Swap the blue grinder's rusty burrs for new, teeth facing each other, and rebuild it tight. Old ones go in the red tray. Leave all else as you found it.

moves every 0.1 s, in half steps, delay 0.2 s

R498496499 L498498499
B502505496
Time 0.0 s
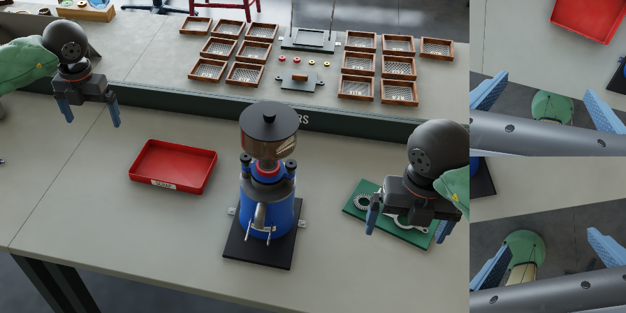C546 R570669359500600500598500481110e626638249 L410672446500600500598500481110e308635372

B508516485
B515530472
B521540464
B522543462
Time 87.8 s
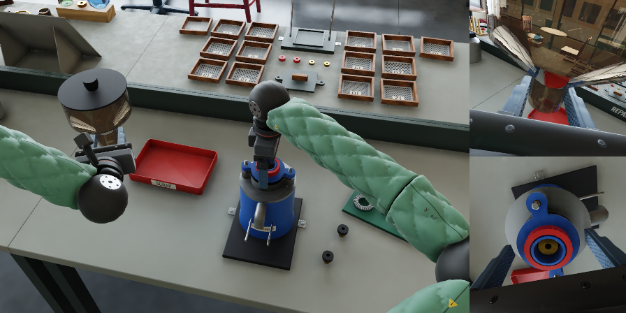C546 R514703431500600500474500403102e585652327 L425661426482516597598500519047e322600391

hold
R498498499500500500460
R500496498500500500460
R499496496502500500460
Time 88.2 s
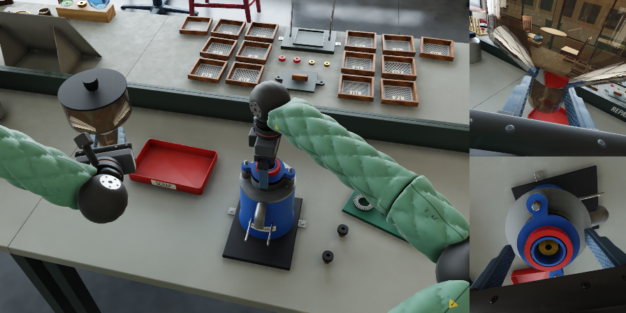C546 R514703431500600500474500403102e585652327 L425661426482516597598500519047e322600391

R499496496502500500460
R500496498500500500460
R500496498500500500490
R498494499500500500490
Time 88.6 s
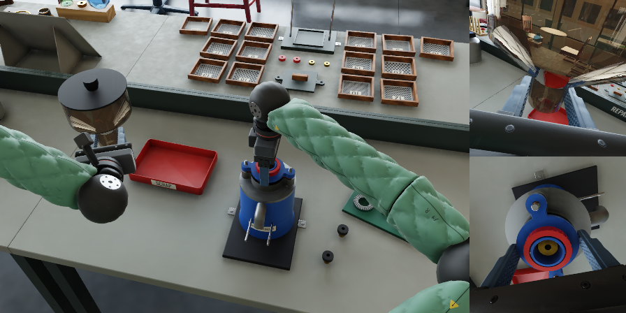C546 R514703431500600500474500403083e585652327 L425661425482516597598500519047e322600391

R498476499500500500490
R500454498
R500438498
R501436496
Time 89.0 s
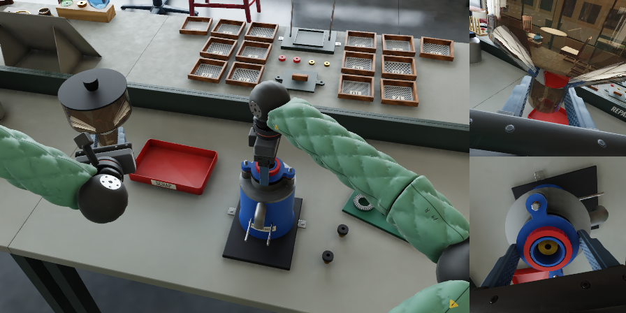C546 R514701431500600500474500403083e585651327 L425661426482516597598500519047e322600391

R513440487
R529452475
R554474457e529500458
R573492444e541506439
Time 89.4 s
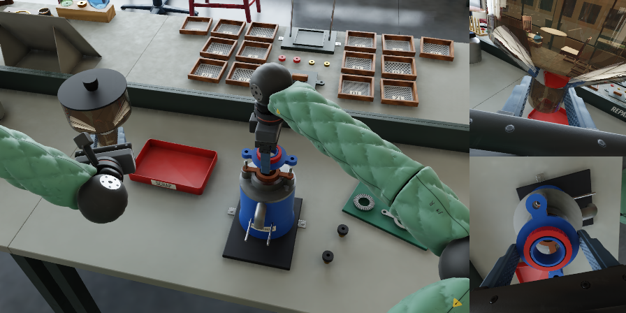C546 R516689430500600500474500403083e586647324 L425661426482516597598500519047e322600391

R589498432e548512425
R590502430e548522423
R589508432e544524424
R583522435e539530429
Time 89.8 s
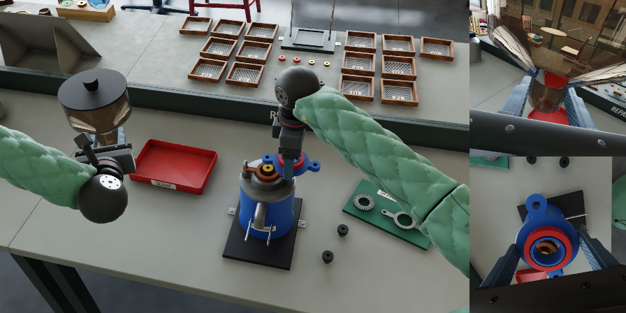C546 R531688418500600500474500403083e596648307 L425661425482516597598500519047e322600391

R578538439e535532430
R573554444e532536433
R564570450
R555578454
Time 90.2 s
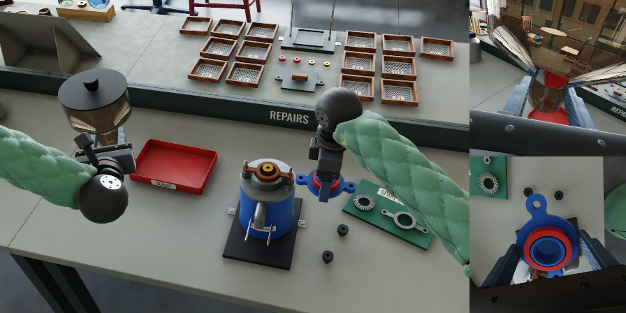C546 R549694406500600500474500403083e605654290 L425661425482516597598500519047e322601391

R552586457
R550584460
R550584460e513534458
R552586457e512530454
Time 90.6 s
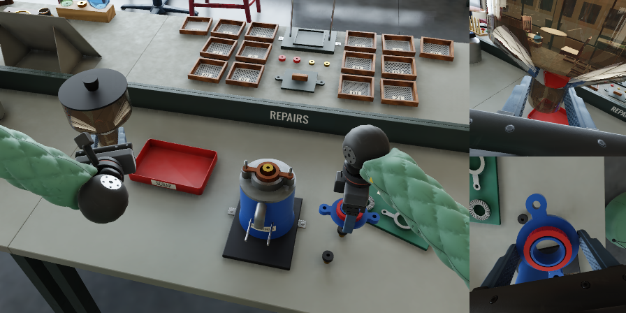C546 R562714396500600500474500403083e609663278 L425661425482516597598500519047e321601391

R552584459
R550584460
R545584465
R534586471
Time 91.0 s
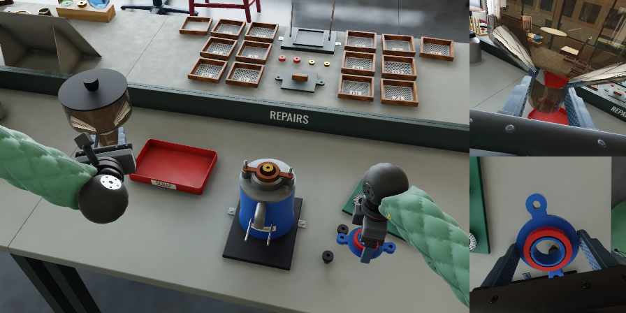C546 R572730388500600500474500403083e612669267 L425661425482516597598500519047e321601391

R520576481
R506558490
R500536498e501508512
R498524499e498504517
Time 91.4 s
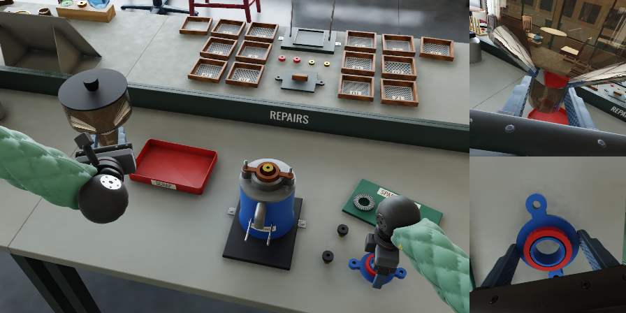C546 R579749383500600500474500403083e613675263 L425661425482516597598500519047e321601391

hold
R498502499
hold
hold
